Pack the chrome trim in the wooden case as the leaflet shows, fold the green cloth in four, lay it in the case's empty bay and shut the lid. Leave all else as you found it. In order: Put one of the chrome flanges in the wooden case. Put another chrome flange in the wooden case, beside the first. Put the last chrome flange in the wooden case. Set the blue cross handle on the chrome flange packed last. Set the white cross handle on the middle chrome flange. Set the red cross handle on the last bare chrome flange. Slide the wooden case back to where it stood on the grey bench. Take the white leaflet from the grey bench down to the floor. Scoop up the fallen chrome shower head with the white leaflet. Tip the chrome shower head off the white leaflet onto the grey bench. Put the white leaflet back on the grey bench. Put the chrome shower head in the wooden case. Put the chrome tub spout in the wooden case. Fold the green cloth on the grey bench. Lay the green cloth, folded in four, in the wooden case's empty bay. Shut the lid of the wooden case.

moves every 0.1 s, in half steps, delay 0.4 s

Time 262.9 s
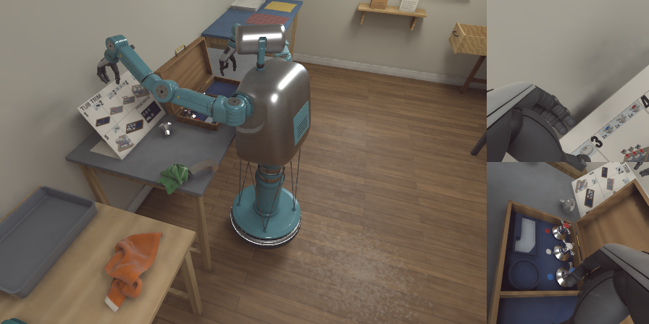C543 R484700652512599507415514450040t515509625i515584625m507544574e558678689 L351674573501600502596500471040t515481624i521426625m504426626e422668528

L591550474510478497500e505578446
L580564480512480496500e508566434
L566580485513482498500e513562428
L559588485515482496500e518554421
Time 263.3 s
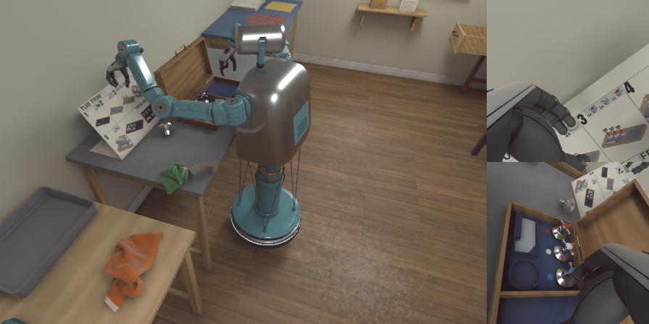C543 R484700652512599507415514450040t515509625i515584625m507544574e558678689 L365679570500600507598501483040t515481624i521426625m504426626e422685521

L561588484515482496500e520542417
L565584483514480499500e522528416
L568582484514478499500e522516420
L571578484514478499500e522506426
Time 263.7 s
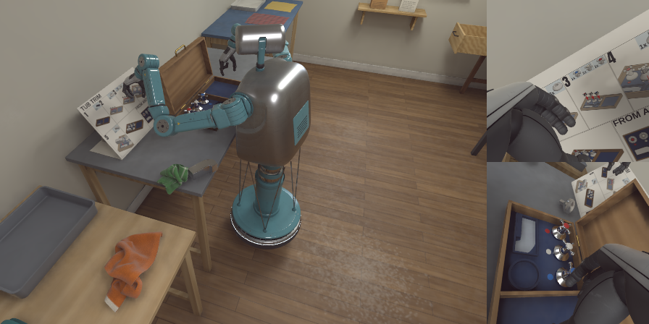C543 R484700652512599507415514450040t515509625i515584625m507544574e558678689 L381693566499599516600502497040t515481624i521426625m504426626e424698506

L571578484516478501500e525514441
L556568488513482500500
L535556493507488500500
L518536497
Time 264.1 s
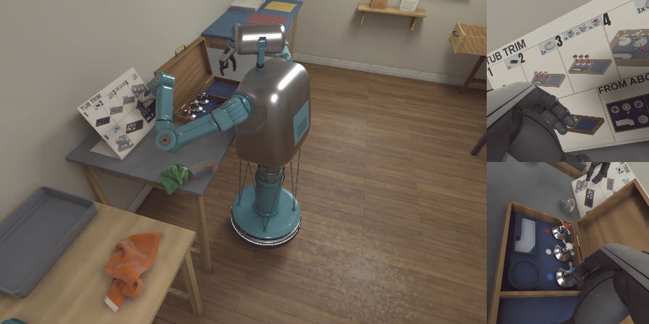C543 R484700652512599507415514450040t515509625i515584625m507544574e558678689 L395710563495596526599501512040t515481624i521426625m504426626e429702489

hold
hold
hold
L498500501501500502500
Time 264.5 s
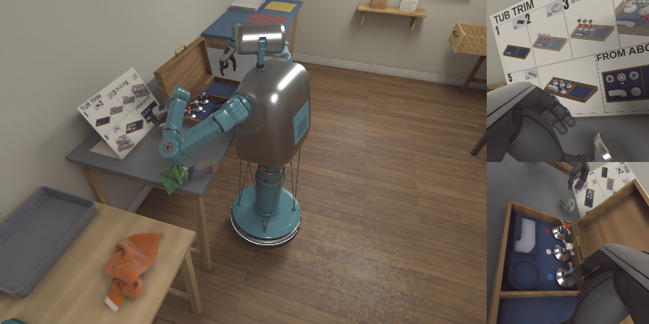C543 R485700652512599507415514450040t515509625i515584625m507544574e558678689 L405724561491594533597501523040t515481624i521426625m504426626e433707483

Li500499500
Lt500505501i499494501m500506497
Lt499515502i497483502m500519484
Lt500525500i496475500m501528466
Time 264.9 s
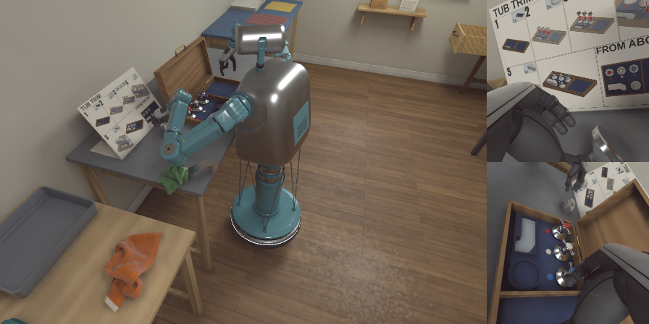C543 R484700652512599507415514450040t515509625i515584625m507544574e558678689 L405724561491594533597501523040t515481624i521426625m504426626e434707483

Lt500525498i495476497m502523460
Lt501517497m502511467
Lm501503486
Lt500503499m500501494
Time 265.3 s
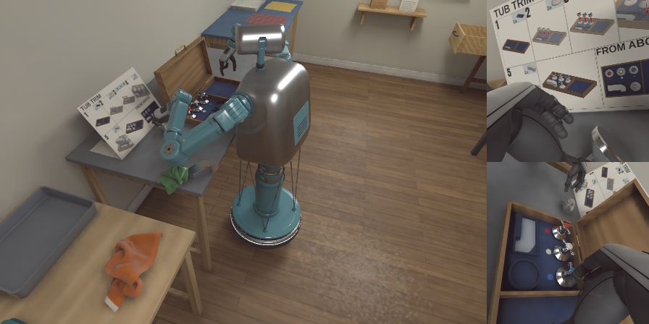C543 R484700652512599507415514450040t515509625i515584625m507544574e558678689 L405724561491594533597501523053t515495626i519408627m505446608e434707483

Lm500500497
L500502500t500492501i500504501
L502512499t500486502i500509502
L502522499t500485501i500511501
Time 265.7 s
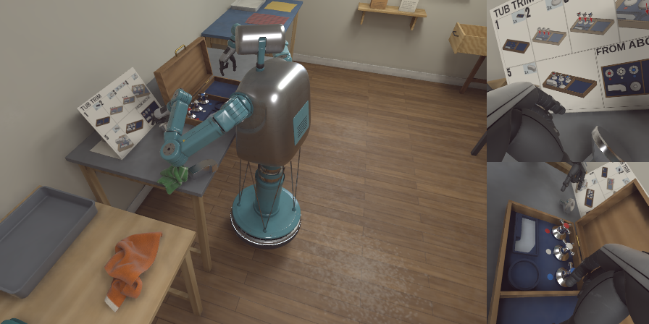C543 R484700652512599507415514450040t515509625i515584625m507544574e558678689 L405724561491594533597501523071t515512623i515394624m506457577e434707483

L503528500500500497500t500488500i500513500
L501532502t500490500i500511500
L503534500t500488500i500512500
L503532500500498500500t500487500i500513500
L503530500t500489500i500512500
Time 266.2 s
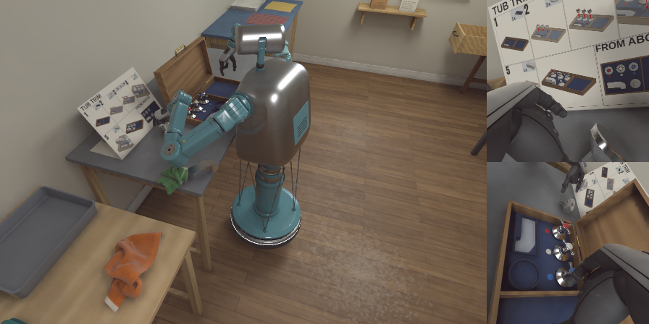C543 R484700652512599507415514450040t515509625i515584625m507544574e558678689 L405727561491594533597501523051t516497625i515405625m506457575e435709482

L501526502t500500499i500502500
L500522500t500489498i501512498m500500498
L500518500t499500500i500503500m500500499
L500516500t500498500i500503500
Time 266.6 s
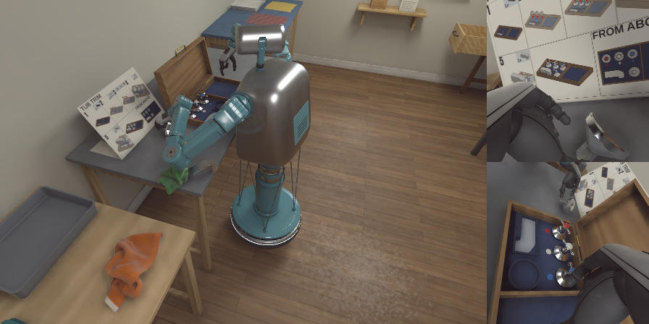C543 R484700652512599507415514450040t515509625i515584625m507544574e558678689 L406734561492594533597500524029t515483625i515421625m506457575e437711481

L500516500t501492499i501509499
L500518500t500501500i499499500e502498496
L500516500t500501501i499498501m500500501
L500514500i499495501
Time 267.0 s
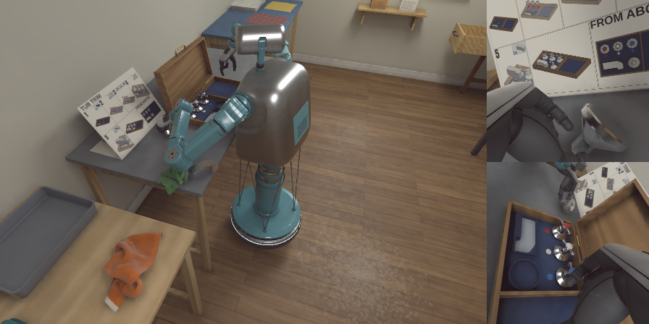C543 R484700652512599507415514450040t515509625i515584625m507544574e558678689 L406739561492594533597500524020t515478624i516429625m506457573e438713480

L500512500
hold
hold
hold
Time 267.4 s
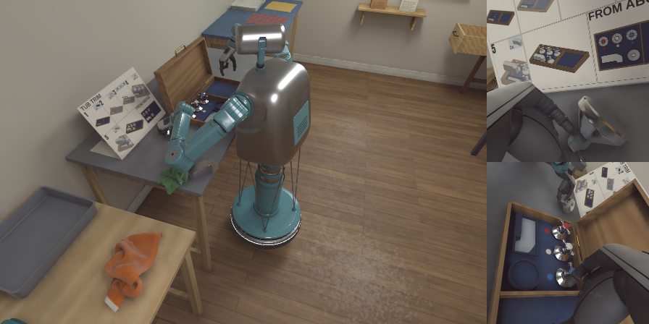C543 R484700652512599507415514450040t515509625i515584625m507544574e558677689 L406742561492594533597500524019t515477624i515429626m506457574e439713480

Lt500494500i500505500
Lt500488500i500510500
Lt500487500i501513500
Lt500496499i500503499
Lt501494498i501506498m500500498
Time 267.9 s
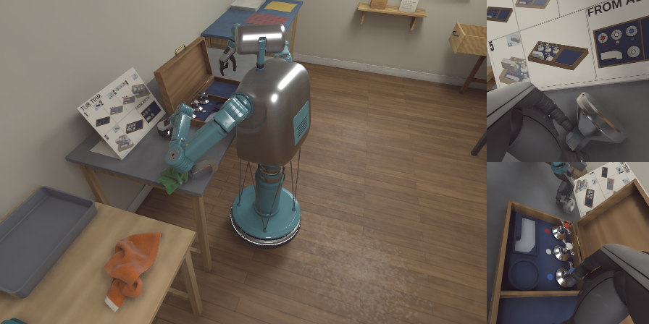C543 R484700652512599507415514450040t515509625i515584625m507544574e558677689 L406743561492594533597500524020t515478625i515429626m506457574e439713480

Li501506497m500500497
Lt501491498i501508498m500500497
Lm500500497
Lm500500497
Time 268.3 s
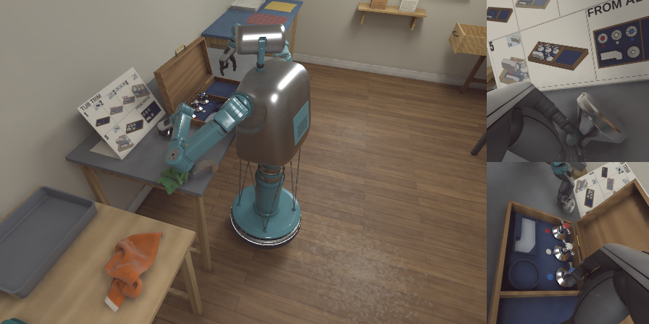C543 R485700652512599507415514450040t515509625i515584625m507544574e558677689 L406743561492594533597500524009t515470625i515435626m506457574e439713480

Lt500492498m500500497
hold
Lm500500497
hold
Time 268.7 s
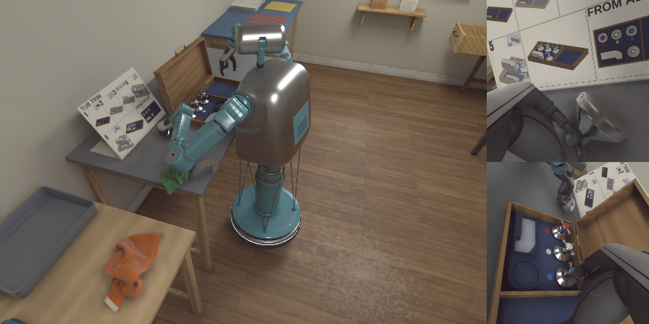C543 R484700652512599507415514450040t515509625i515584625m507544574e558677689 L406743561492594533597500524008t515469625i515435626m507457569e439713480

hold
L500494503497500500500m500499498
L499488506493500498500
L499482508490500497500
L497480510488502497500
L495476514488502497500
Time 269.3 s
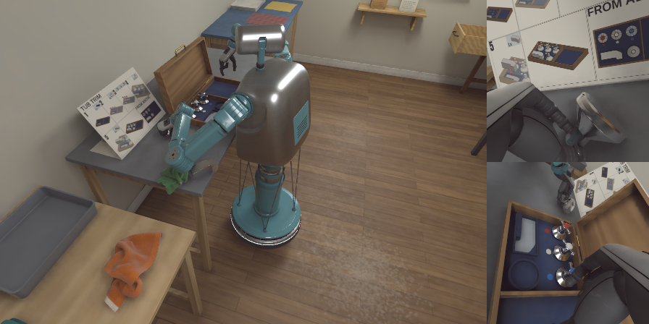C543 R484700652512599507415514450040t515509625i515584625m507544574e558677689 L406743561492594533597500524008t515469625i515435626m507456566e439713480

L496474515486502498500
L498474517485504496500
L496474518485506496500
L499474518485508496500
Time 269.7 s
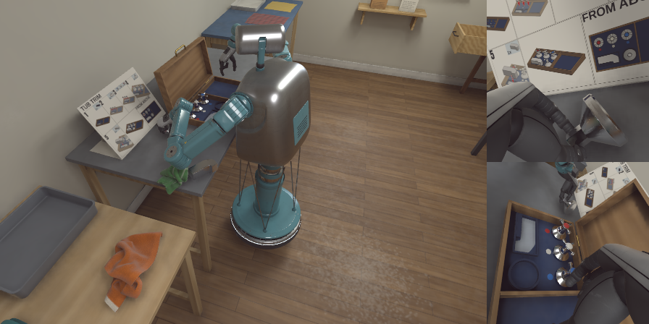C543 R484700652512599507415514450040t515509625i515584625m507544574e558677689 L405739563494597525597500524009t515469625i515435626m507456565e436712487

L504474515483510498500
L511474512483510498500e475464527
L516476508485510496500e468442514
L516478505488510497500e470438507
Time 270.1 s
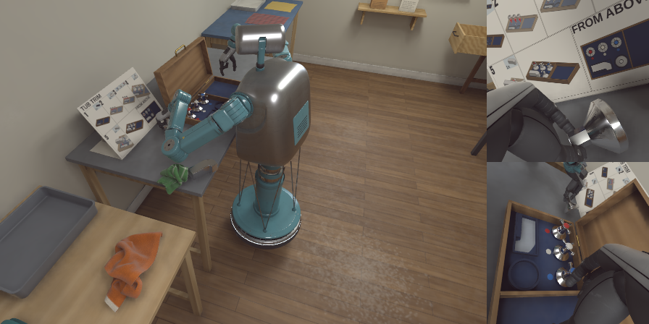C543 R484700652512599507415514450040t515509625i515584625m507544574e558677689 L405734566497599514598500520009t515469625i515435626m507456565e431710495

L514482505490508497500e478446507
L508488501494504499500e488466504
L503494500497502500500e494484502
hold
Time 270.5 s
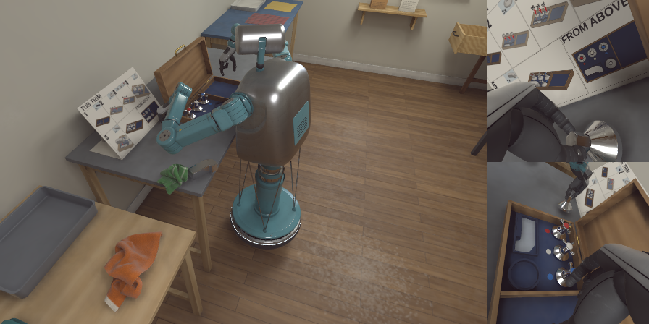C543 R484700652512599507415514450040t515509625i515584625m507544574e558678689 L408729568500600503599500512009t515469625i515435626m507456565e426700499

hold
hold
L500500500t502493498
L500504500
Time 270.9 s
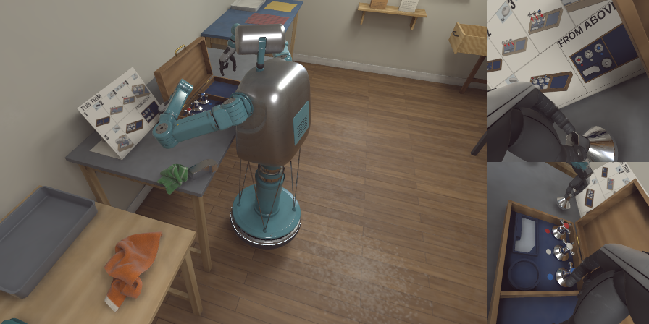C543 R484700652512599507415514450040t515509625i515584625m507544574e558678689 L409728568500600500599500510009t515469625i515435626m507456565e424696500

L500508500e499492496
L500510500e498490494
L500510500e498488497
L500510500e498490497
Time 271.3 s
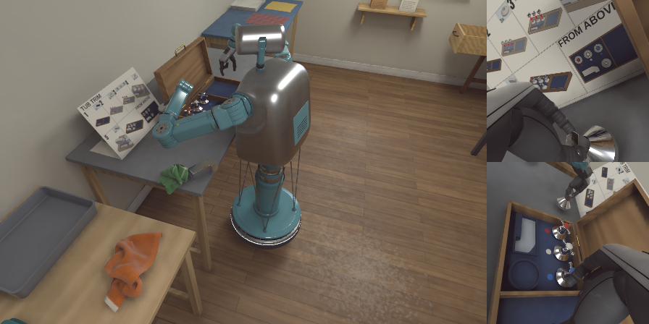C543 R484700652512599507415514450040t515509625i515584625m507544574e558678689 L409728568500600500599500510009t516469625i515435626m507456565e424696500

L500510500e498490497
L500510500e498492497
L500510500e499494498
L500510500e499498498
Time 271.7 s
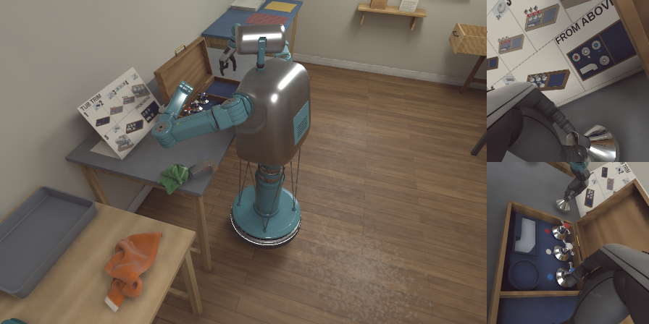C543 R484700652512599507415514450040t515509625i515584625m507544574e558677689 L409730568500600500599500510009t516469625i515435626m507456565e424694499

L500510500
L500510500
R500500500 L500500500
hold
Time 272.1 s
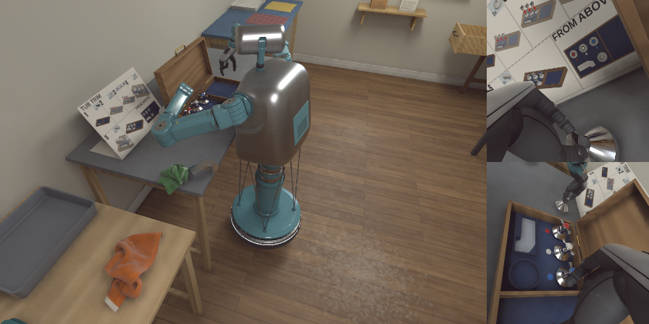C543 R484700652512599507415514450040t515509625i515584625m507544574e558678689 L409732568500600500599500510009t516469625i515435626m507456565e423693499

L500500500
hold
hold
Lt500492498
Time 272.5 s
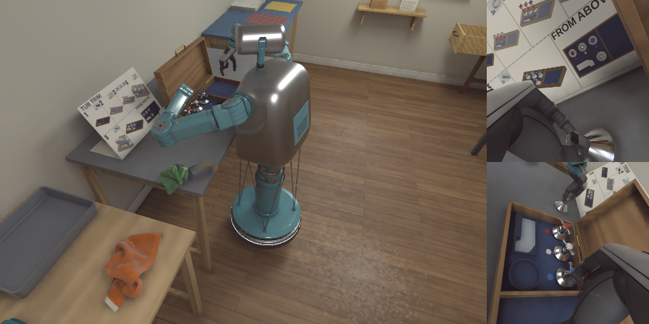C543 R484700652512599507415514450040t515509625i515584625m507544574e558678689 L409733568500600500599500510009t516470625i515436625m507456565e423693499

Lt500493498i501507498
Lt500497499i500503499
Lt500501500i500499500
Lt500501500
Lt500502500i500498500
Lt500502500i500498500
Lt500505500i500495500
Lt500509500i500492500m500499503
Lm500500506
Lm500500506
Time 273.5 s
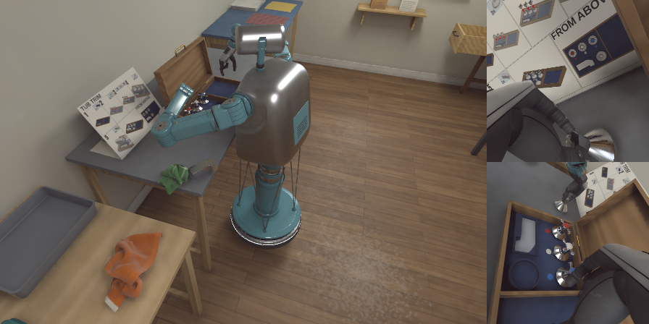C543 R485700652512599507415514450040t515509625i515584625m507544574e558678689 L409733568500600500599500510012t516472625i515434625m507456565e423693499

Lm500501505
Lm500501504
hold
hold
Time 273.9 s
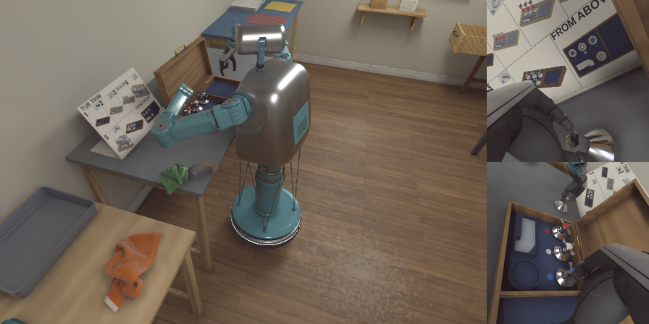C543 R485700652512599507415514450040t515509625i515584625m507544574e558678689 L409733568500600500599500510024t516480625i515426625m507455569e423693499

L500502497500502500500
L500504497500506500500
L500506497500508500500
L500506497500508500500
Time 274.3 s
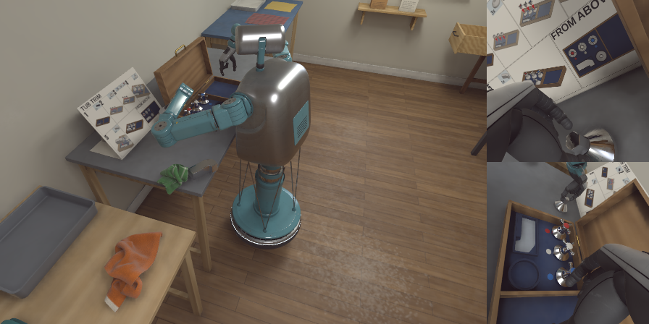C543 R485700652512599507415514450040t515509625i515584625m507544574e558678689 L409733568500600500599500510025t516481625i515425625m507457574e423693499

hold
hold
hold
Lt500494500i500506500
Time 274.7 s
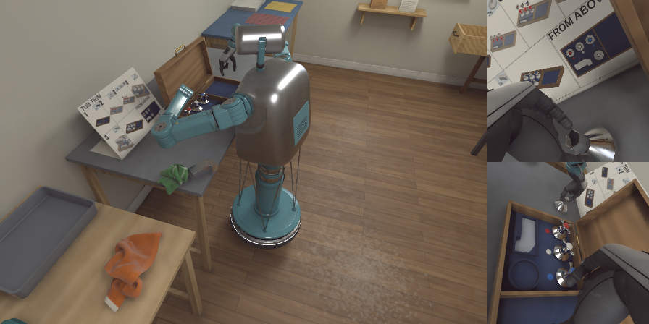C543 R485700652512599507415514450040t515509625i515584625m507544574e558678689 L409734568500600500600500505025t516481625i515425625m507457574e424693497

Lt499488500i500511500
Lt499487500i500512500
Lt500488500i501512500
Lt500498499i500503499
Lt501492497i501509497m500500498
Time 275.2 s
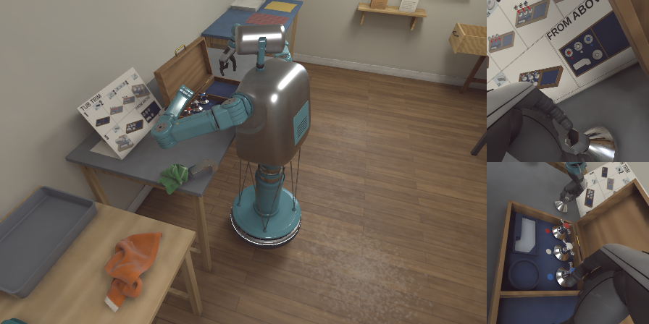C543 R485700652512599507415514450040t515509625i515584625m507544574e558678689 L409734568500600500600500505017t515476625i515431626m507457574e424693496

Lt502485494i503515494m500500497
Lt502482494i503517494m500500497
R500500500500502500500 L500488500t502481494i503518494m500500497
R498498501500506500500 L500470500m500500497
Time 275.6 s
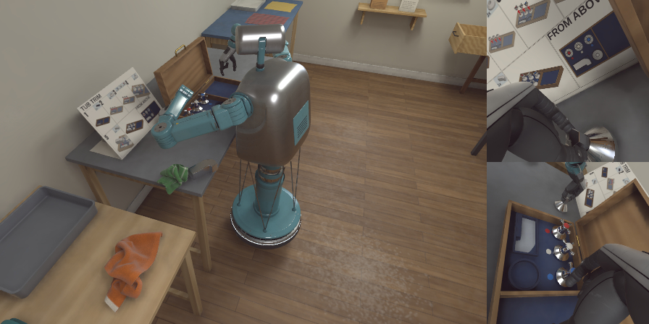C543 R485700652512599507415514450040t515509625i515584625m507544574e558678689 L409734568500600500600500505009t515471625i515436626m507456574e424693496

R498496504498510501500 L510450507500508500500m500500497e490466507
R496496505500514503500 L528436521498518501500t502482494m500500497e484438515
R495494506498518504500 L545438533498528501500e483428518
R495494506498520504500 L556454541500534500500m500500497e489438526
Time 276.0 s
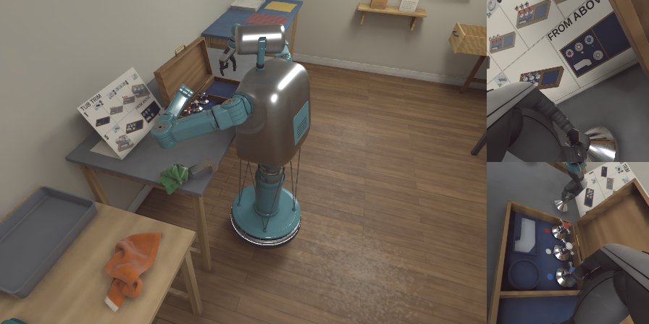C543 R484700652512599507414514452040t515509625i515584625m507544574e558678689 L409731567500600500600500505008t515470624i516437625m507456570e423692497

R494492509500522503500 L561468544500538500500e492462526
R494492509500522503500 L562474546500540500500m500500497e495480534
R493494508498522504500 L563476547500540497500e497488540
R495494506498522504500 L564476552500538497500e497488542
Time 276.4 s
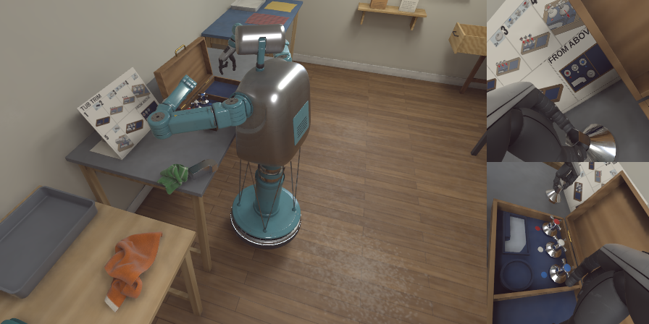C543 R483699653511599504408511462040t515509625i515584625m507544574e559677689 L417720574500600500599500487008t515469624i516437625m507456566e421679501

R493492508501522504500 L564478555500538500500m500499499
R493492508501522504500 L563480557500540500500
R495494506500522503500 L563488560502540499500
R495494506500524503500 L561496564502538499500
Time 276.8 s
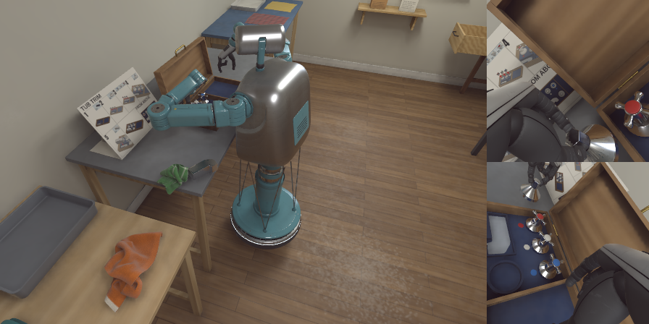C543 R482697655509600502403509478040t515509625i515584625m507544574e560676689 L431715584500600500591500459008t515469624i516437625m507456563e420676509

R493494508501524504500 L559504568500538500500e509500561
R493494508499522506500 L557514569500538500500e512502559
R495492506498522504500 L557518572502540499500
R495492506500522503500 L559518571502540499500
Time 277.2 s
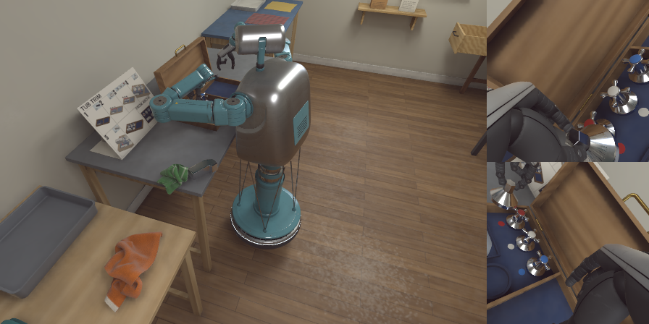C543 R481696656507600500400507494040t515509625i515584625m507544574e560675689 L444712596500600500576500435008t515469624i516437625m507455563e421675521

R495494506502522503500 L557514569502538499500
R493494508501522504500 L558508567500538500500
R495494506501522504500 L558504564500540500500
R495494506501518504500 L559504561502540499500e525500549
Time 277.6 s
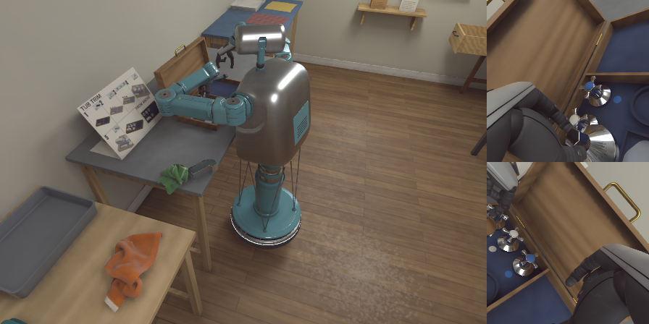C543 R479694658504600499401504511040t515509625i515584625m507544574e559675689 L456715611500600499554500416008t515469624i516437625m507455563e424676534

R496494505501516502500 L553510553502534499500e521502542
R498496504501512502500 L539520541503524500500
R497498502501508502500 L524520525502514499500
L510510510502506499500
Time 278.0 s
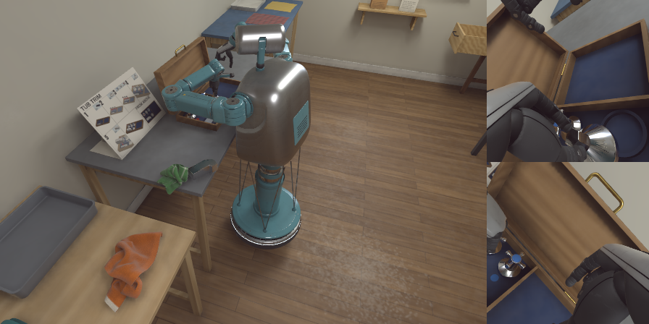C543 R478693659501600500403501526040t515509625i515584625m507544574e558674689 L469717625500600499528499404008t515469624i516437625m507455563e429677545

hold
hold
L499500498500500500500
hold
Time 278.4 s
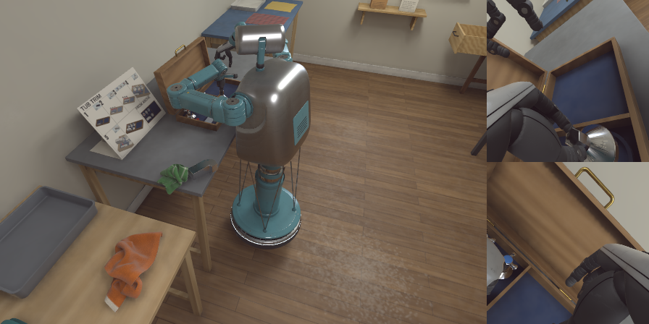C543 R477693660500600500405500532040t515509625i515584625m507544574e556674689 L474720631500600500516500401008t515469624i516437625m507455563e432679550

Ri500501500m500500501
Rt500495500i502507501m499501512 L500498500
Rt500487500i505514500m498514535
Rt500482499i506515500m499537547
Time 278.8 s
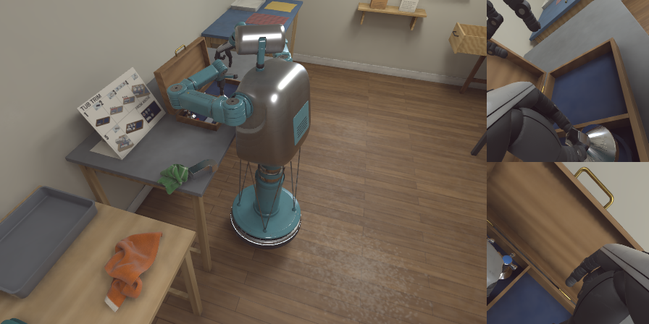C543 R477693660500600500405500532040t515509625i515584625m507544574e556674689 L474721631500600500516500401008t515469624i516437625m507455563e432679550

Rt501484498i506514498m501557536
Ri504508498m502542517
Rt500496499m501527502
Rm500512499
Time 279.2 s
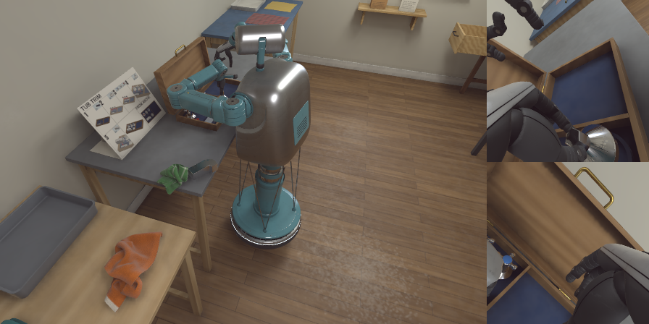C543 R477693660500600500405500532065t515497625i519598626m505556609e556674689 L474720631500600500516500401008t515469624i516437625m507455563e432679550

Ri501504499
hold
Rt500504501i501498500m500495500 L500504500
Rt500510501i500490500m500489500 L497516500
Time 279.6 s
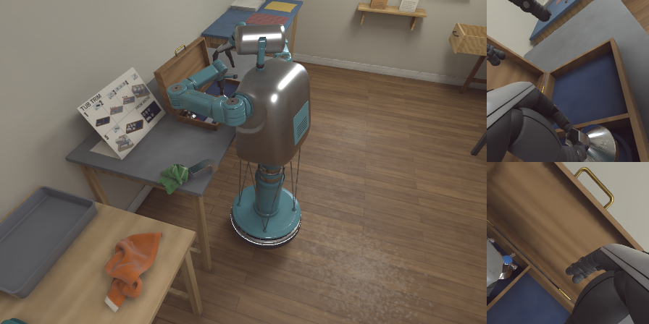C543 R477693660500600500405500532096t515488623i523602626m506603626e556674689 L474720631500600500516500401008t515469624i516437625m507455563e432679550

Rt500513501i500489500m500488500 L496526501
Rt500512500i500493499m500489500 L497532500
Rt500505500i500499499m500495500 L500534500
Rt500502500m500499500 L500532500
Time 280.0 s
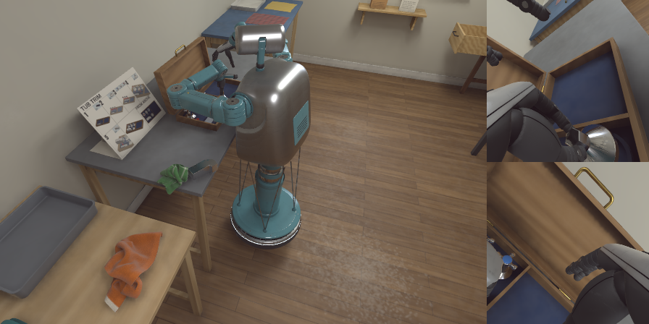C543 R477692660500600500405500532092t515492624i524598627m506600625e556674689 L474722631500600500516500401008t515469624i516437625m507455563e432680550

Rt500507500i500495500m500497500 L500526500
Rt500501500i500499500m501500500 L500518500
Rt500501500i500498500m500499500 L500514500
Rt500498500
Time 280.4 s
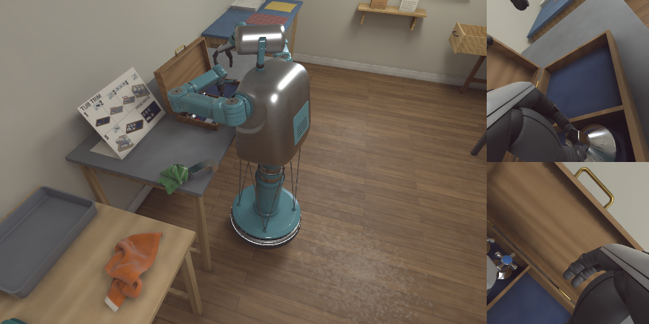C543 R477693660500600500405500532074t515502624i524592625m506591625e556674689 L474729631500600500516500401008t515469624i516437625m507455563e432684549

L503510500t502489497i501510497
Lt501497500i500501500
Lt501500500i500498500
Lt501500500i500497500
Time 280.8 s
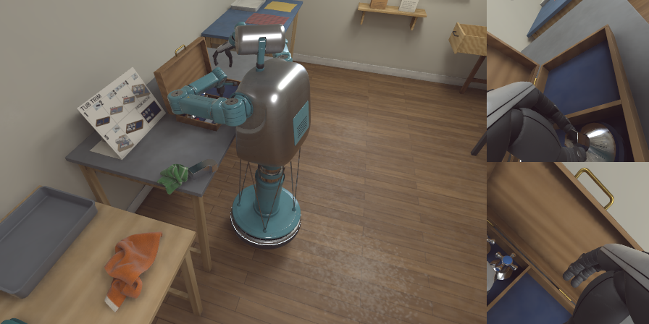C543 R477692660500600500405500532070t515505624i524589625m506590625e556674689 L473731631500600501516501401009t514471624i516439625m507455563e432686549

Lt501500499i500497500
Lt501501499i500497500
Lt501506500i500493500m500501503
Lm500501507
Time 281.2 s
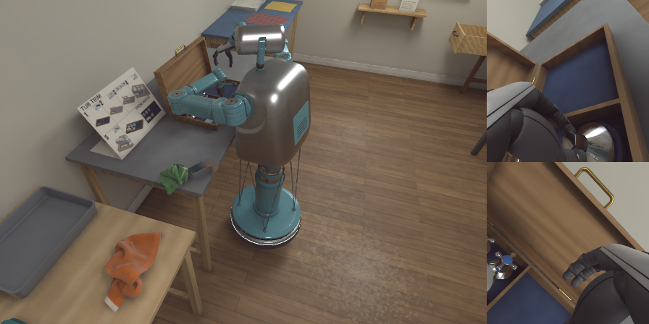C543 R477693660500600500405500532070t515504624i524589625m506590625e556674689 L474732631500600500516500401012t514473624i515436625m507455563e432686549

Li500495500m499501508
Lm499500506
L500492500m500500505
L500476500m500500502
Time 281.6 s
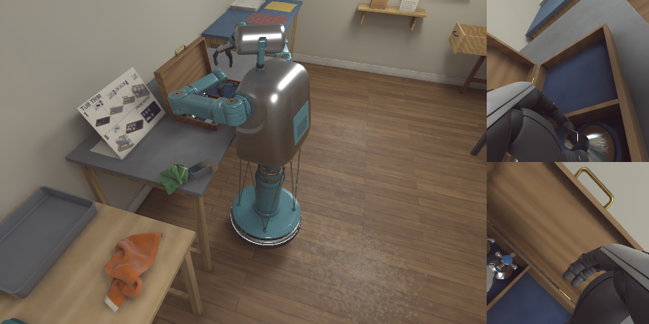C543 R477692660500600500405500532070t515504624i524589625m506590625e556674689 L474732631500600500516500401019t515477624i515430625m507456566e432686549

L496456495m500500502e494468499
L487438482500496500500
L473432465500490500500
L457446443500486500500
